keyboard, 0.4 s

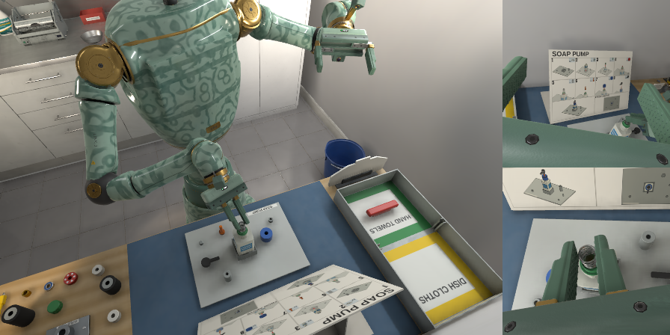R -49 642 343, 44 66 -61, -81 0 -59, 18. L 212 336 581, -9 15 -98, -100 -4 9, 110. Base. Camera 1670, -3 77 64, 100 3 0

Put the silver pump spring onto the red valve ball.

R> f14 x4
